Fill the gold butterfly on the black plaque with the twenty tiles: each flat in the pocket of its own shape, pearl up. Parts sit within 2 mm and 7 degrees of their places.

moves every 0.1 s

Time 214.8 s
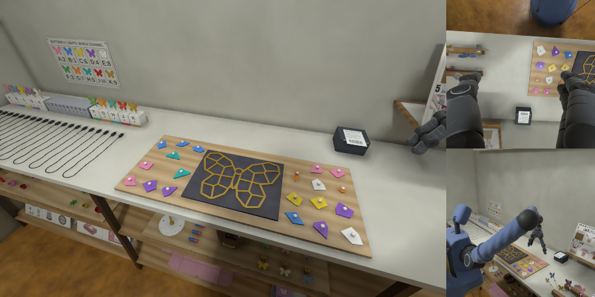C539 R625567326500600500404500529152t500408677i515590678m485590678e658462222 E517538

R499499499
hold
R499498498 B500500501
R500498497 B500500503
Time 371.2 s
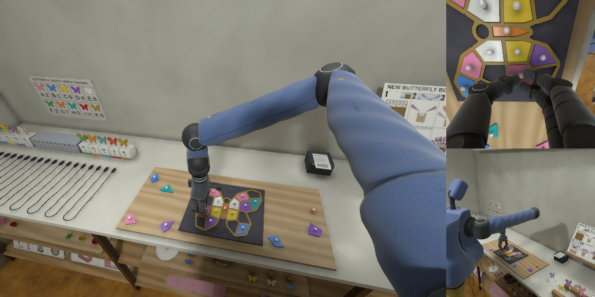C540 R478684375500600500476500403001t500487676i515513678m485508678e576554383 E483538

hold
hold
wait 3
R499499499500501500500
R499500500500504500500
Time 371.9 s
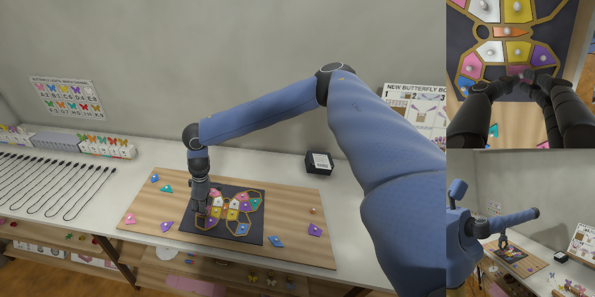C540 R478684375500600500475500403001t500487676i515513678m485508678e576554383 E483538

R499501500500504500500
R499501499
R499501499
R499502499
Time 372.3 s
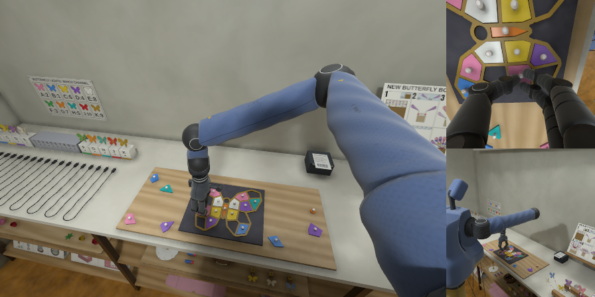C540 R478685376500600500472500404001t500487676i515513678m485508678e576555383 E483538

R499502498
R500502499
R500501499
hold
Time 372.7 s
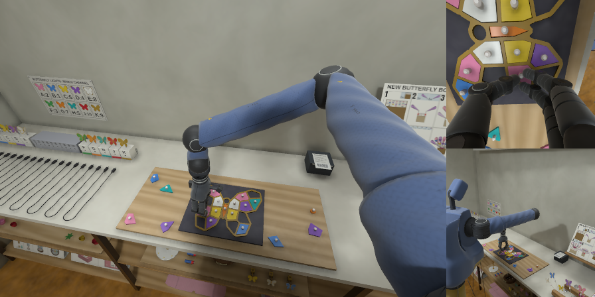C540 R478686376500600500472500404001t500487676i515513678m485508678e576556383 E483538

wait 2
Rt500501500i500498499
Rt500499500i500499500
Rt500498500i500502500m500502500
Rt500497500i500503500m500503500
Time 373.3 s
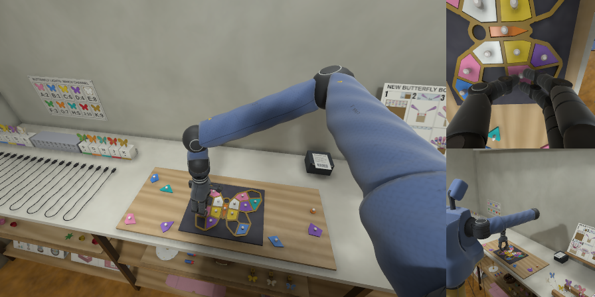C540 R478686376500600500472500404003t500486677i515514679m485508678e576556383 E483538

Rt500496500i500504500m500505500
Ri500504500
R499499499i500501500m500506500
hold
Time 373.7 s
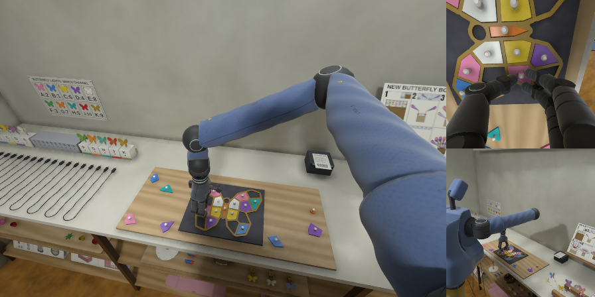C540 R478686376500600500472500404011t500482677i515517678m485513678e576556383 E483538

R499497499
R500493499
R499488498
R496483497500498499500
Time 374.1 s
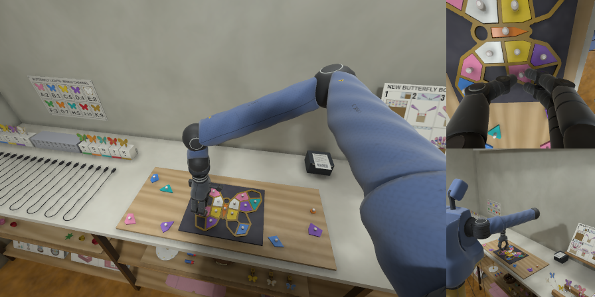C540 R478684376500600500472500404012t500482677i515517678m485516678e577555383 E483538

R487484493500490499500
R474491487500479500500e472490503
R462497482501470500500
R455499479501465500500
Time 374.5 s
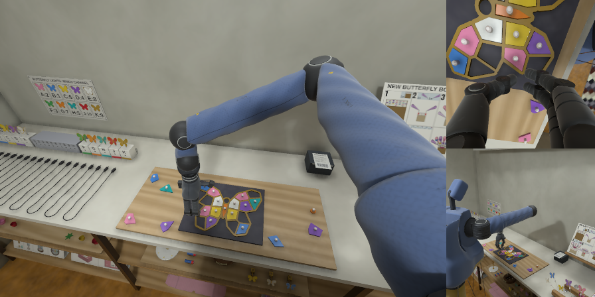C540 R467680371500600500501500400012t500482677i515517678m485516678e564550385 E483538

R453499478500462500500
R452498477500460500500
R455498478500464500500e449493497
R461498481501469500500
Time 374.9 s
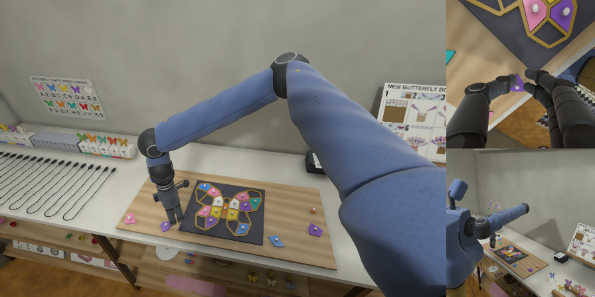C540 R448680362500600500555500417012t500482677i515517678m485516678e542547385 E483538

R472499487501477501500
R485499492500487501500
R494499496
R498499498500499500500
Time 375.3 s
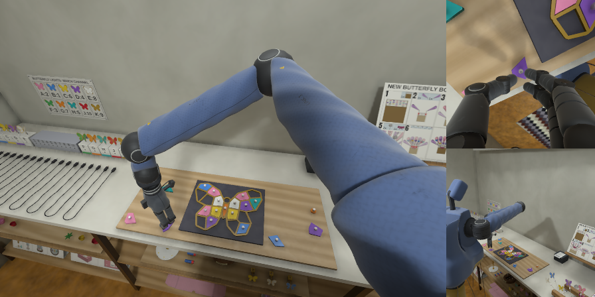C539 R440679358500600501573501432012t500482677i515517678m485516678e534546384 E483538

hold
hold
hold
hold
hold
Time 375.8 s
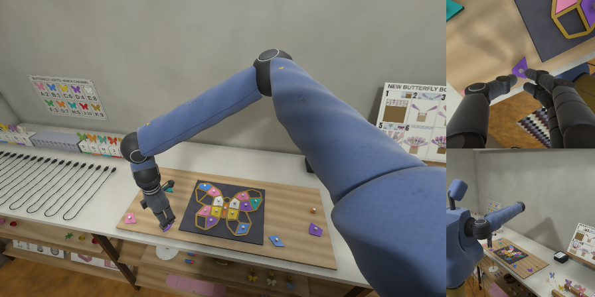C540 R440679358500600501573501432012t500482677i515517678m485516678e533546384 E483538

R499502499
R499507499
R499512499
R499515498
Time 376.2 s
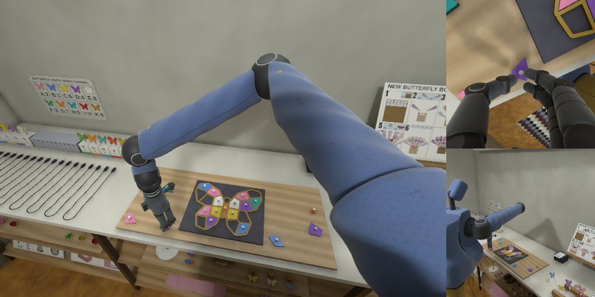C539 R440684358500600501573500432012t500482677i515517678m485516678e533549384 E483538

R499514498
R500510499
R500506499
R500502499
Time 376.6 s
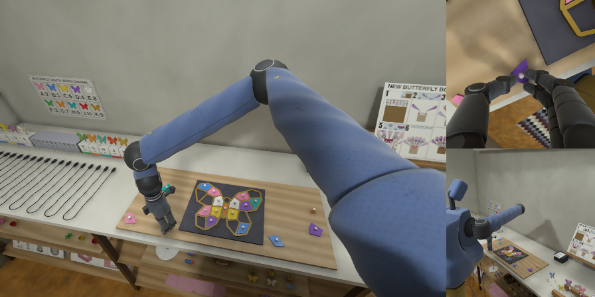C540 R440688358500600501573501432012t500482677i515517678m485516678e532552384 E483538

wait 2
R499499499
R500498499
R501498500
R501498500
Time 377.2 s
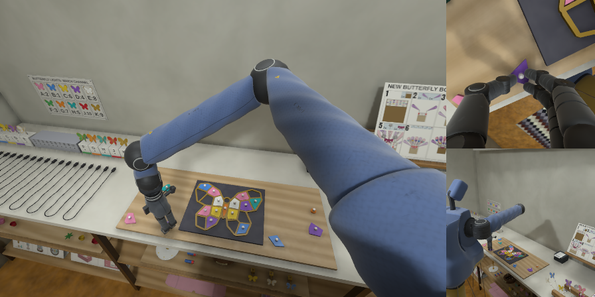C540 R440688359500600501573501432012t500482677i515517678m485516678e532552384 E483538

R501500499
R500501499
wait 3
Rt500504500i500496500m500497500
Rt500505500i500495500m500496500
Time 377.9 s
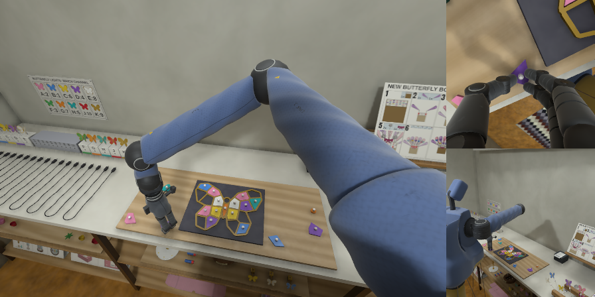C539 R440688359500600501573501432011t500483676i515516678m485516678e532552384 E483538

Ri500495500
Rt500500501i500495500m500496500
Rt500499500i500499500m500496501
Rm500496501
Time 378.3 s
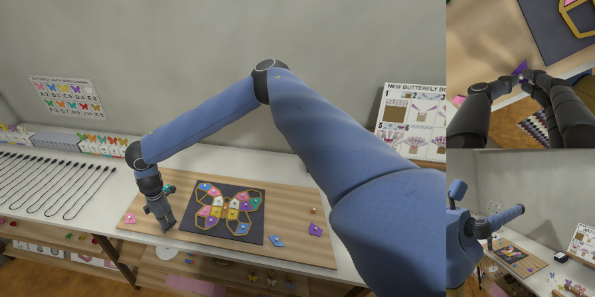C539 R440688359500600501573501432004t500485677i515512679m485511678e532552384 E483538

Rm500495500
Rt500504499i500496499m500500499
Rt500505498
Rm500501499
Rt500503499
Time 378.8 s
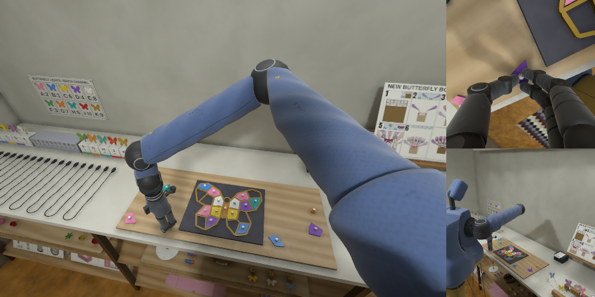C539 R440688359500600501573501432002t500486676i515511678m485509677e532552384 E483538

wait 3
R499499499
R499496499
R500491499
R502483498500502500500
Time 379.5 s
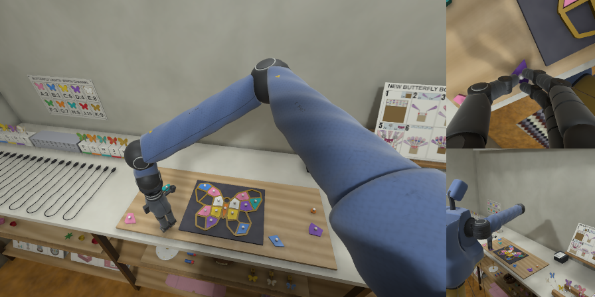C540 R440686359500600501573501432002t500486676i515512679m485509677e533551384 E483538

R506477498500505500500e511486501
R517480499500516500500e523490503
R530487500500527500500e535498504
R541495500499536500500e545505504
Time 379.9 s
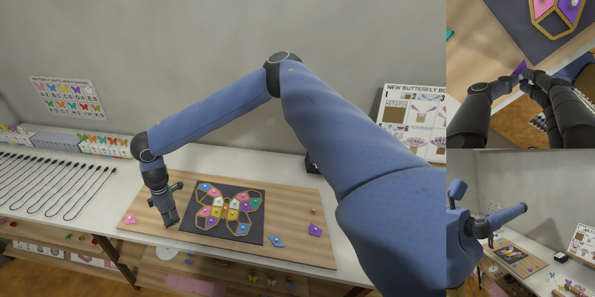C539 R448679359500600501555501416002t500486676i515512679m485509677e543548385 E483538

R546499500499540500500
R548499500500542500500
R547499499500542500500
R548499499500543499500e550507496
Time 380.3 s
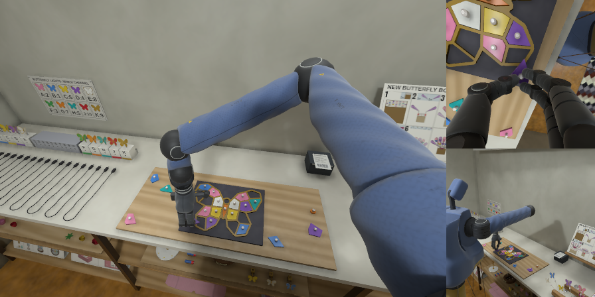C540 R469679359499600501494501400002t500486676i515512679m485509677e565552385 E483538

R548500499499543499500e552504494
R548499500499543500500
R548499501500542500500
R548500500500542499500
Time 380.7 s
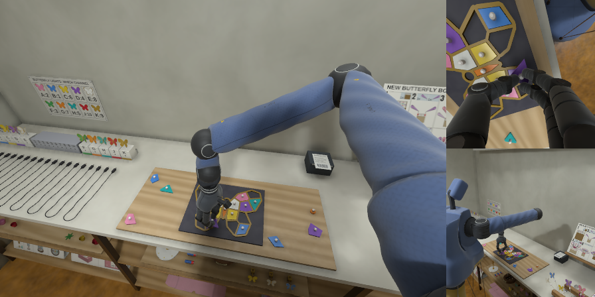C539 R490680359499600500435500424002t500486676i515512679m485509677e588555381 E483538

R545499500500540499500
R537499499500534500500
R528501499500526500500e531500488
R516506499500515499500
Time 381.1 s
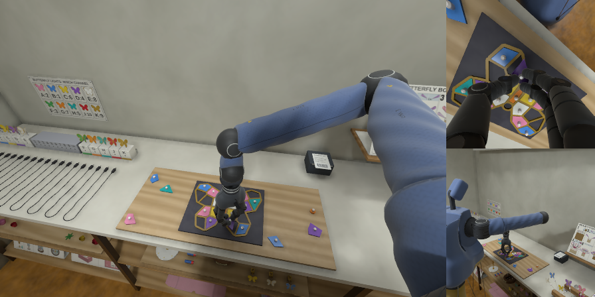C539 R507680360499600501406499467002t500486676i515512679m485509677e606556375 E483538

R506510499500506499500
R500509500
R500507499
hold
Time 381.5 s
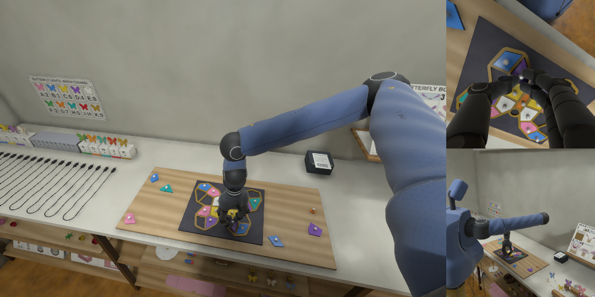C540 R509684360500600500404500473002t500486676i515512679m485509677e607558374 E483538

R500499498500500500500
R499498499
hold
R499499499
hold
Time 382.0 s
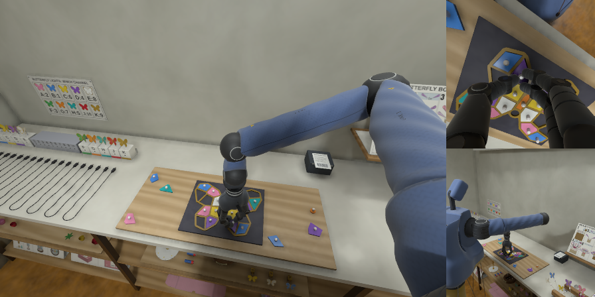C539 R509684360500600500404500473002t500486676i515512679m485509677e607558374 E483538

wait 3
R499499499
R498500499500502500500
hold
R499500498i500496498
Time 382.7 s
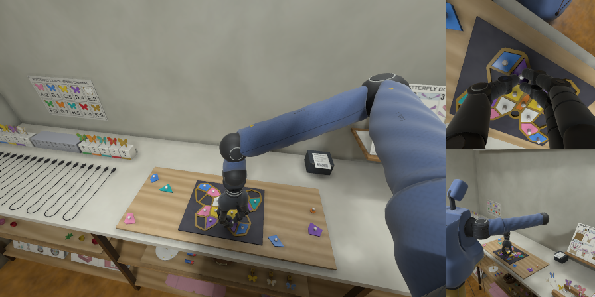C539 R508684360500600500403500474002t500486676i515512679m485509677e607559375 E483538

R499501498
R499502499
R500502499
R500502499
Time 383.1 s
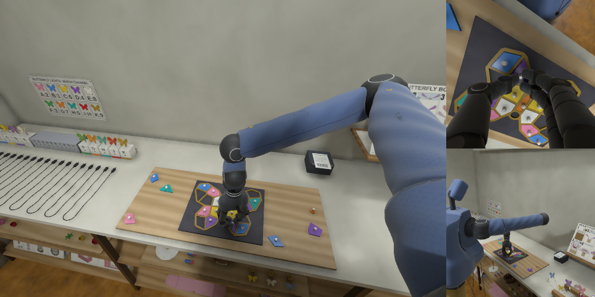C539 R509685360500600500403500474002t500486677i515511678m485509677e607559375 E483538

R499502499
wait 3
Rt500501500i500498499
Rt500499500i500499500
Rt500498500i500502500m500502500
Rt500497500i500503500m500503500
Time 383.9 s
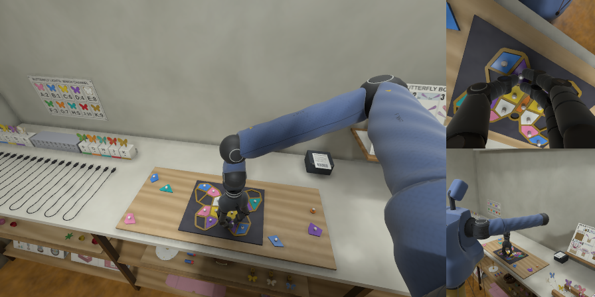C539 R508686360500600500403500474004t500485676i515512678m485510677e607560375 E483538

Rt500496500i500504500m500504500
hold
Rm500502500
Rt500498500i500502500
R500497499
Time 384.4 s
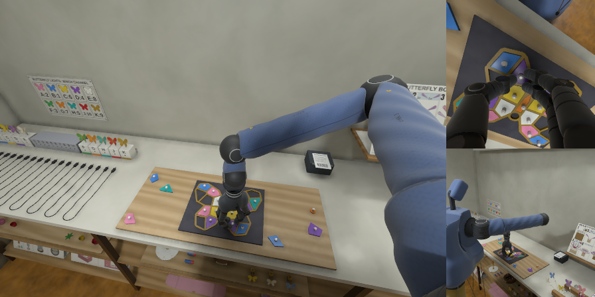C539 R508686360500600500403500474010t500481676i515515678m485513677e607560375 E483538

R500493499i500502500
R500488498t500501500m500502500
R502483498500501500500m500503501
R511485498500502500500
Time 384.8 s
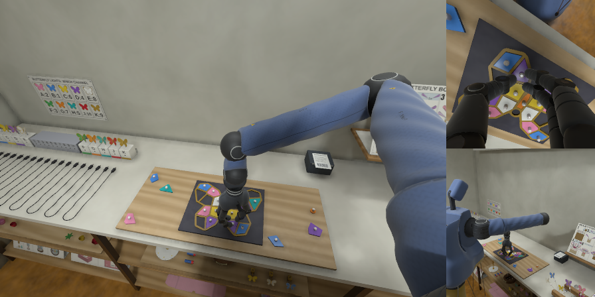C540 R509682360500600500403500475012t500481676i515517678m485515677e608558374 E483538

R524491498500503500500e528492487
R537497497500504500500
R544498497500505500500m500501500
R548499497500506500500
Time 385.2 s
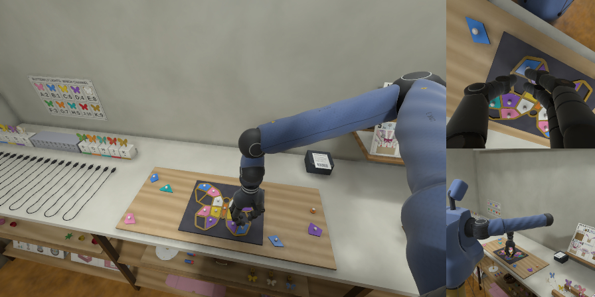C539 R524680359500600500402500481012t500482676i515517678m485516678e624556366 E483538

R548499496500506500500
R547499496500505499500e548500466
R548499497500506499500e546498463
R547499497500506499500e545500460
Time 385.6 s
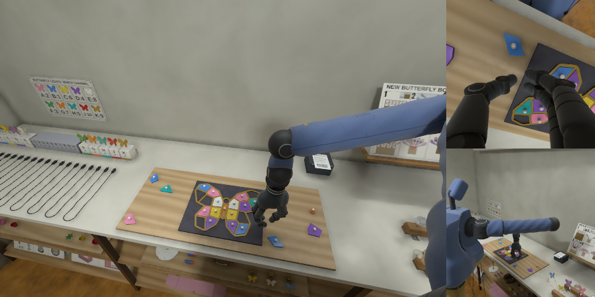C539 R545680358500600500401500490013t500482676i515517678m485517678e645556350 E483538

R548499496500506500500e546502455
R548498496500506500500
R548499496500505499500
R548499497500505499500
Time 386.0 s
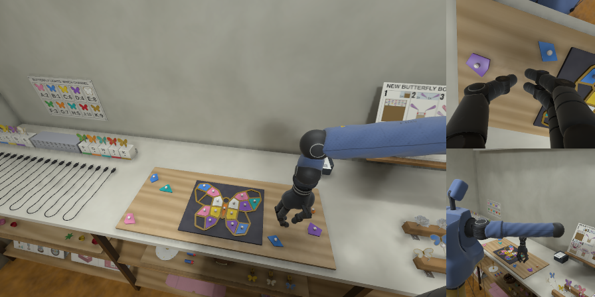C539 R567680357499600500400499498013t500482676i515517678m485517678e664557330 E483538

R547499497500506499500
R544498497500506499500
R538498497500505499500
R527499497
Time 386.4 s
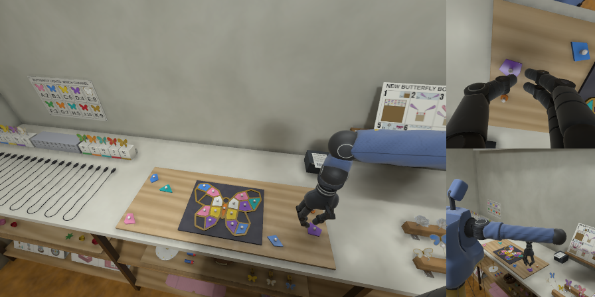C539 R586680356500600500400500507013t500482676i515517678m485517678e676559310 E483538

R515499498500502500500
R505498499
hold
R499499499501500499500
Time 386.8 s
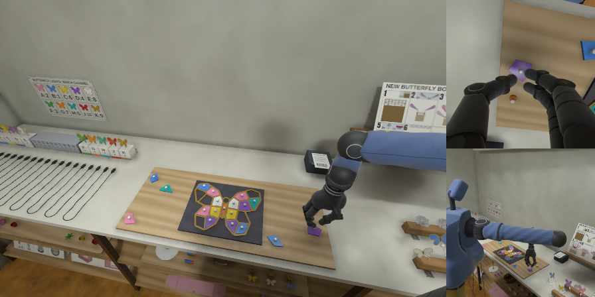C539 R590680356499600500400499508013t500482676i515517678m485517678e678559306 E483538

hold
hold
hold
R500502499
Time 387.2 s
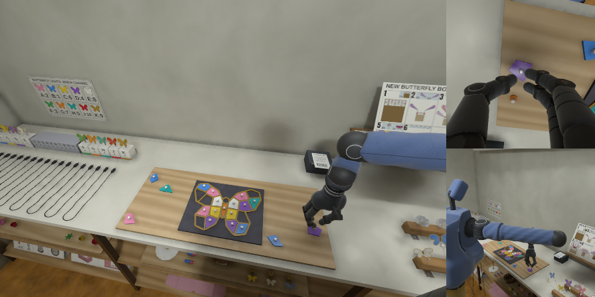C539 R590680356500600500400500508013t500482676i515517678m485517678e678559306 E483538

R500506500
R500511500
R500513499
R500512499
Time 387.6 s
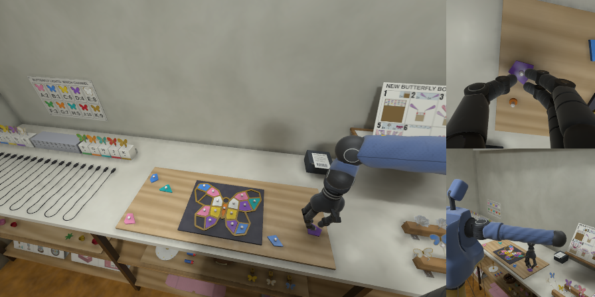C539 R591685356500600500400500508013t500482676i515517678m485517678e678560307 E483538

R499509499
R499505498
R499502499
hold
